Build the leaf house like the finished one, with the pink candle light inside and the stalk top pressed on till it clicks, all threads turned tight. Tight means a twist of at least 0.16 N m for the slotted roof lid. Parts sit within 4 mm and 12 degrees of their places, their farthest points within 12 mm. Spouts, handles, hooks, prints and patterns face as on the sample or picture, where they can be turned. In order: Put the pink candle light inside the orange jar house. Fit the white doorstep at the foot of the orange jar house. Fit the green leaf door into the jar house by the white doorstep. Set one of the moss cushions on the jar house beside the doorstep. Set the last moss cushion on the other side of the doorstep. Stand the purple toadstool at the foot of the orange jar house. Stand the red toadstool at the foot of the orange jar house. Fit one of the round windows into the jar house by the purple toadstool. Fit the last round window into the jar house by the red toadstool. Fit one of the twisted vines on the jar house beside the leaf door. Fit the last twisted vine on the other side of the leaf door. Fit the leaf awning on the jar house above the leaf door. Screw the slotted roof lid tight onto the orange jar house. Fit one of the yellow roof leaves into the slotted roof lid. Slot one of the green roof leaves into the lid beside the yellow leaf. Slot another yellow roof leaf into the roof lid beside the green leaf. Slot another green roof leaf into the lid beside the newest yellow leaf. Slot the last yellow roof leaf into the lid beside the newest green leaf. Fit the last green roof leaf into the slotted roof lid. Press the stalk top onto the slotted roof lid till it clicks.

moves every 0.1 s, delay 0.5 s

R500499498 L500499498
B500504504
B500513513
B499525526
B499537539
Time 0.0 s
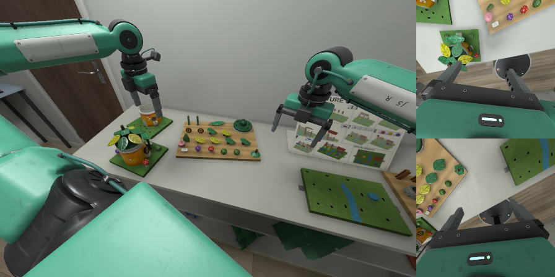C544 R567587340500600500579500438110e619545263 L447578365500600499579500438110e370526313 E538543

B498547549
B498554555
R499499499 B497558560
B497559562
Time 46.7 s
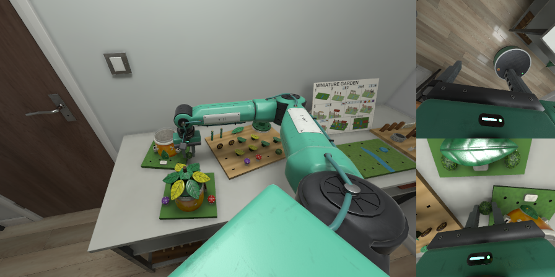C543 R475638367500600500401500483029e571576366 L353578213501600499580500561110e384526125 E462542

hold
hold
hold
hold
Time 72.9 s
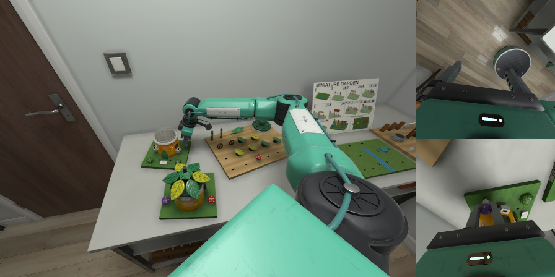C543 R470641392475597503491501400027e573576365 L353578213501600499580500561110e384526125 E462542

R501504499
R501505499
R501506499
R501506499
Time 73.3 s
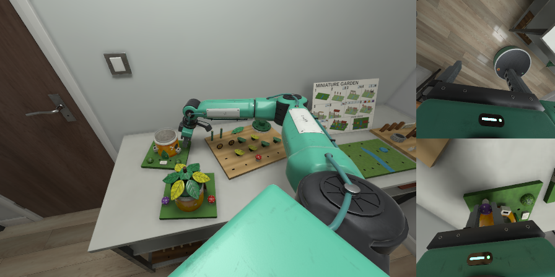C543 R470643393475597503491501400027e573576365 L353578213501600499580500561110e384526125 E462542

R501505499
hold
R501503499
R501501499
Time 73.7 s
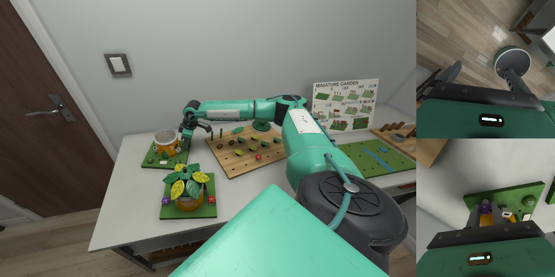C543 R470645393475597503491501400027e572577365 L353578213501600499580500561110e384526125 E462542

R501500499
hold
hold
R501500499500500500510
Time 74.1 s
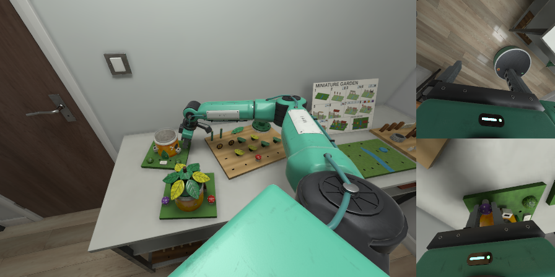C543 R470645393474597504491501400027e572577365 L353579213501600499580500561110e384526125 E462542

R501500499500500500509
hold
hold
hold
hold
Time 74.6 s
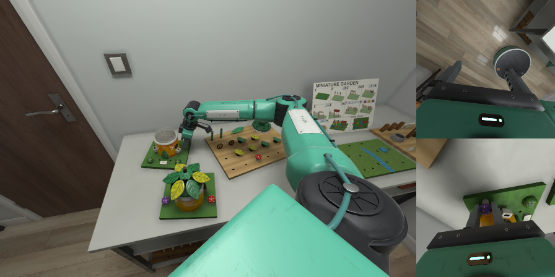C543 R470645393475597503491501400027e572577365 L353578213501600499580500561110e384526125 E462542

R501491499
R503484499
R513478497500500498500
R526477494499500496503
R542483489499500494500
R555490486499501492500
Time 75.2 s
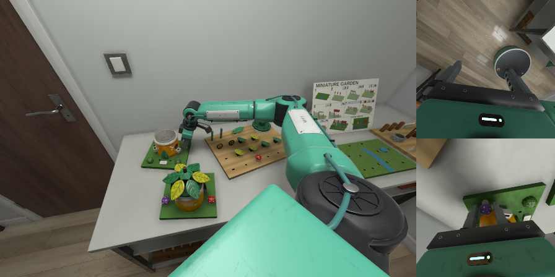C543 R470645392475597503491501400036e573577365 L353578213501600499580500561110e384526125 E462542

R562495485499501490500
R563497484499500490500
R563497484498500490500
R562498484498501490500
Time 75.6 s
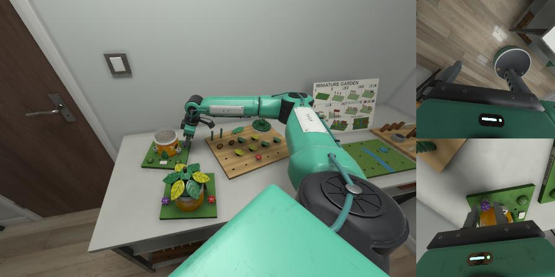C543 R478636391479598503491501400039e581572363 L354578213501600499580500561110e384526125 E462542

R562498484499501490500
R562498484499501490500
R561499485498501490500
R560499486498501490500
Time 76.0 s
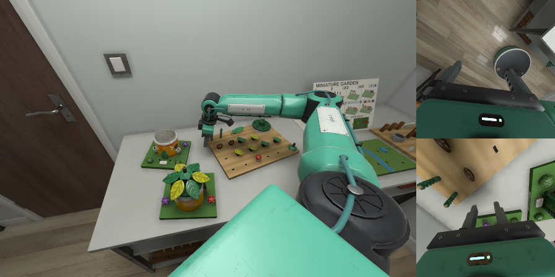C543 R501634385491600502490501401039e595570357 L353578213501600499580500561110e384526125 E462542

R555500486499501491500
R550502487499501492500
R541505489499500493500
R531506492499500495500
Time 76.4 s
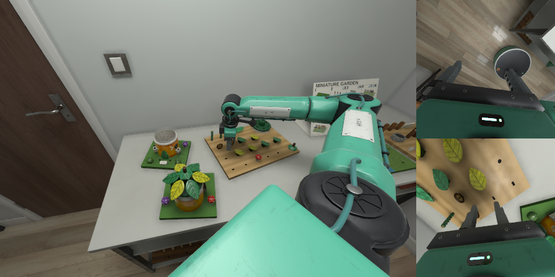C543 R531633377507600500488501401039e615566342 L353578213501600499580500561110e383526125 E462542

R518508495499500497500
R507508498
R502505499
hold
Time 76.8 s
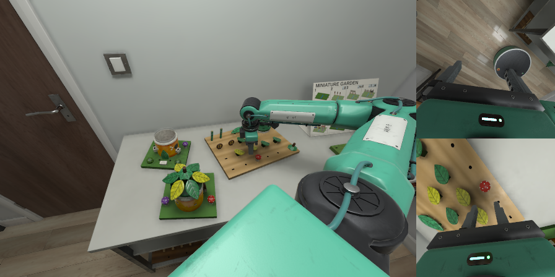C543 R554634372519598498487501401039e626562330 L353578213501600499580500561110e383526125 E462542

hold
R500499499
hold
hold
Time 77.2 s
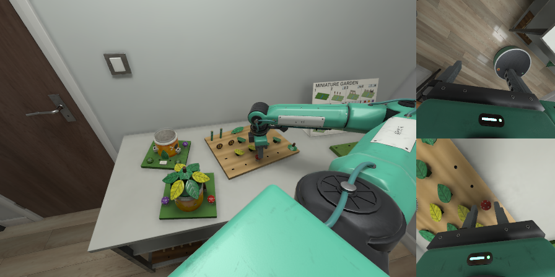C543 R560637370523597497487500401039e627562328 L353578213501600499580500561110e383526125 E462542

R499499500
hold
hold
R500500499
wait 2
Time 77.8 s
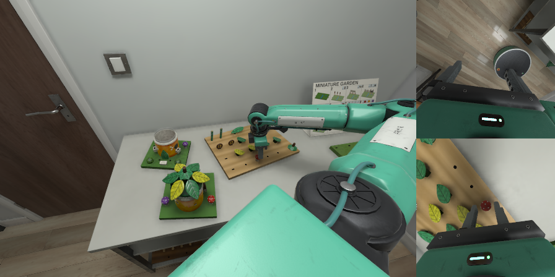C543 R560638370523597497487500401039e627562328 L353578213501600499580500561110e383526125 E462542

R501504499
R501509499
R501513500
R501514500
R501511499
R500507499
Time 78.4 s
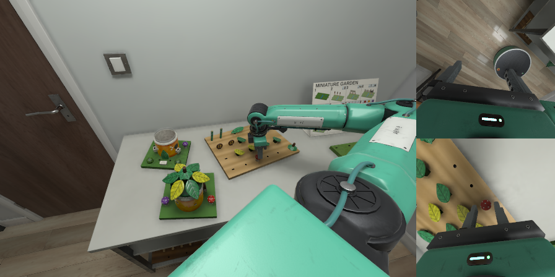C543 R560639370523597497487500401039e627562328 L353578213501600499580500561110e383526125 E462542

R500503499
hold
hold
R501499500500500500478
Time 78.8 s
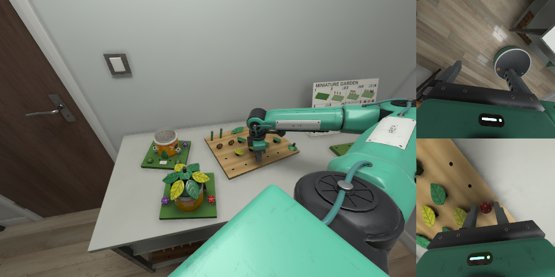C543 R560644370523597497487500401039e626562329 L353578213501600499580500561110e383526125 E462542

hold
hold
R500499499
hold
hold
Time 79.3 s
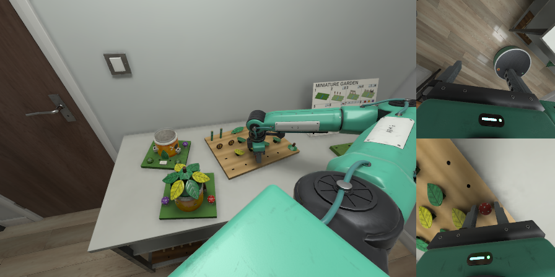C543 R560645370523597497487500401039e626563330 L353578213501600499580500561110e383526125 E462542

R500494499
R499488500
R494479501
R485473502501498500500
R470471505501496500500
R457471508500495500500
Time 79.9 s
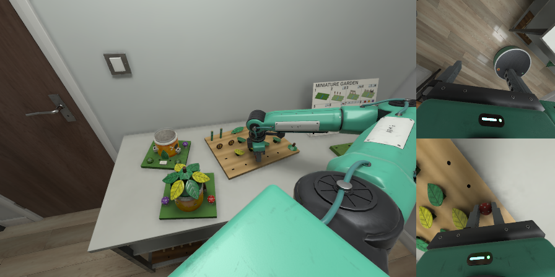C543 R560645370523597497487500401028e626563330 L353578213501600499580500561110e383526125 E462542

R448475510499493499500e463506538 Le500500500
R445479510500493500500
R443480511501493500500
R443482510500493500500
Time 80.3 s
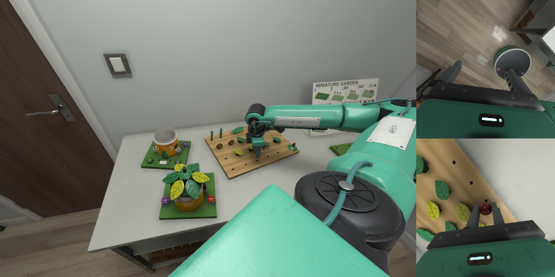C543 R555636371523597498489501401028e623563333 L353578213501600499580500561110e383526125 E462542

R442483510500493500500
R442484510500493501500
R442484511500493501500e445495525
R443484511500493500500
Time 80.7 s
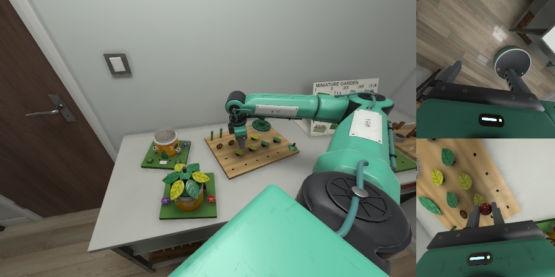C543 R532625376524597500499500400028e606565350 L353578213501600499580500561110e383526125 E462542

R443483511501492500500
R442483510501492501500e443485513 Le498499501
R442483510500493501500e442482509
R443484511500493501500e441480505
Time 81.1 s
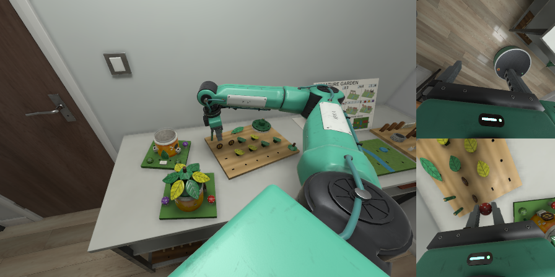C543 R506618381523597502510500400028e582565363 L353578213501600499580500561110e384526125 E462542

R444485511501493501500e443478500
R444485511501493501500e440484497
R443491511501493501500
R445501511500493501500
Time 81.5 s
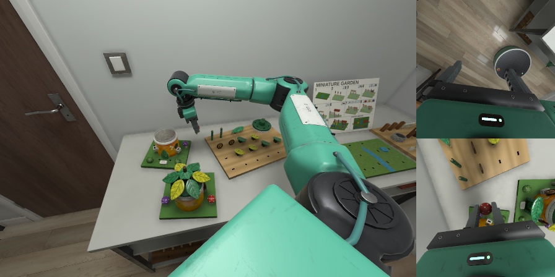C543 R481610386523597505521500402028e557559369 L353578213501600499580500561110e384526125 E462542

R452515510500493500500
R459526509501494500500
R469537507501496501500
R479543505501497501500
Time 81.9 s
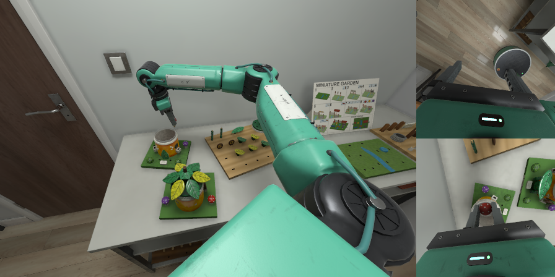C543 R455604391522597507531500405028e531553368 L354579213501600499580500561110e384526125 E462542

R488546503
R494545502
R498539501500499501500
R500531501
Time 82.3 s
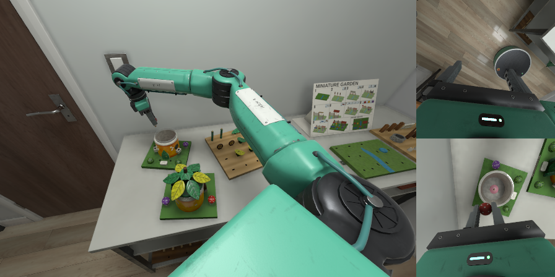C543 R434612395522597509540500408028e511558363 L354579213501600499580500561110e384526125 E462542

R501521500
R501513500
R501505500
R502501499
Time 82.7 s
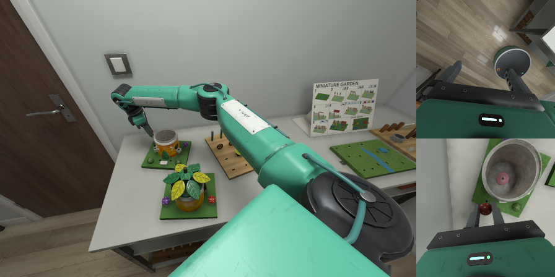C543 R428632396521597510542500409028e505568360 L354579213501600499580500561110e384526125 E462542

hold
hold
hold
hold
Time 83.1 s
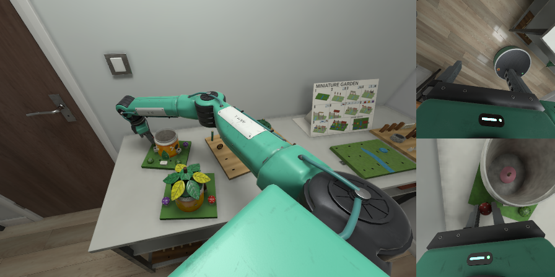C543 R428640396521597510542500409028e504572360 L354579213501600499580500561110e384526125 E462542

R502499500
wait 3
R502499499
hold
R502499500
hold
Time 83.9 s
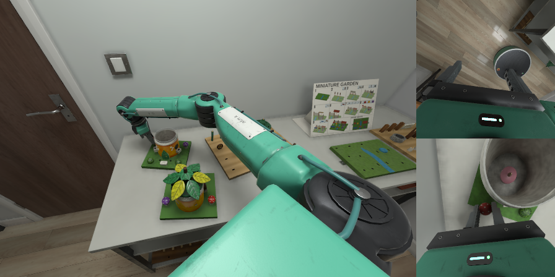C543 R428641396521597510542500409028e504572360 L354579213501600499580500561110e384526125 E462542

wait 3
R501501499500500499500
R501502499
R502504499
R502505500
R502504500
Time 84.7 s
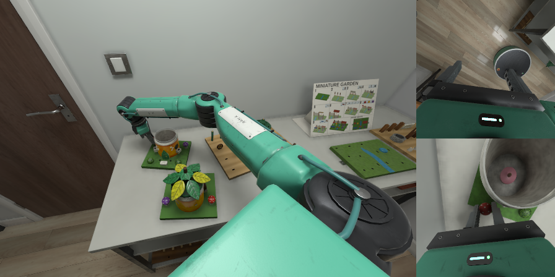C543 R428641396521597510542500409028e504572360 L354579213501600499580500561110e384526125 E462542

R501503499
R501503499
R501504500
R502505500
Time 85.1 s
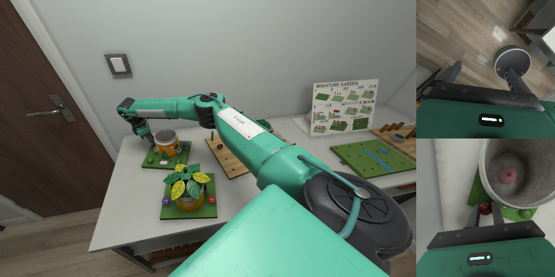C543 R429643396522597510542500409028e503573359 L354579213501600499580500561110e384526125 E462542

R502505500
R502505500
R502505500
hold
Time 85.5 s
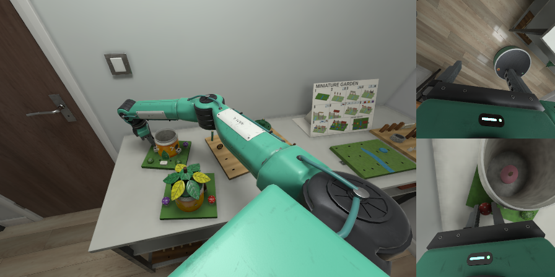C543 R428644396522597510542500409028e503574359 L354579213501600499580500561110e384526125 E462542

R502503500
R502501500
R502500500
R502499500
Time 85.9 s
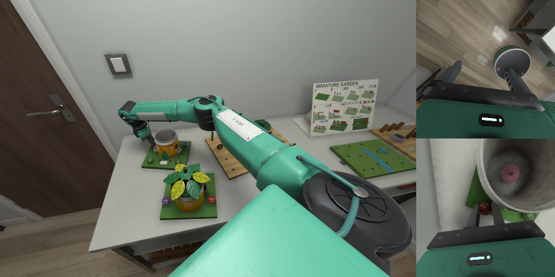C543 R428645396522597510542500409028e503574359 L354579213501600499580500561110e384526125 E462542

hold
hold
R502499500500500500510
R502499500500500500509
hold
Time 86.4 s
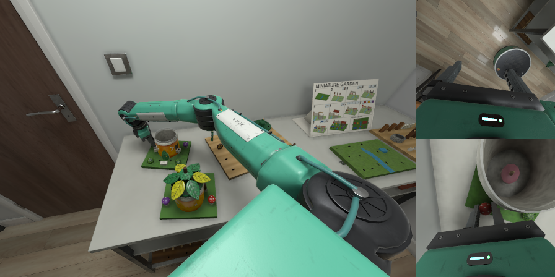C543 R428645396522597510542500409028e503574359 L354579213501600499580500561110e384526125 E462542

R501499500
hold
hold
R501492499
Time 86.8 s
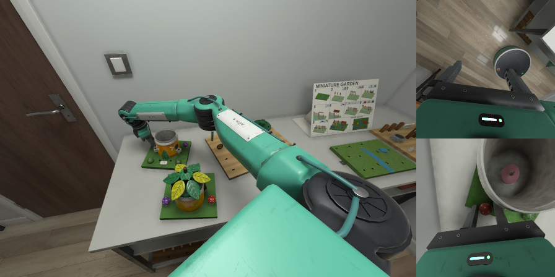C543 R429645396522597510542500409037e503574359 L354579213501600499580500561110e384526125 E462542

R501482499
R502469500
R503459500500500500509
R506448500500498501500
R511443499499495501500
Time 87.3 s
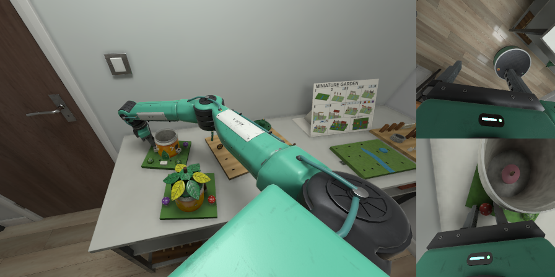C543 R428645396522597510542500409037e503574359 L354579213501600499580500561110e384526125 E462542

R523448499499489501500
R536461498498483502500
R549483498497477503500
R557503497497472503500
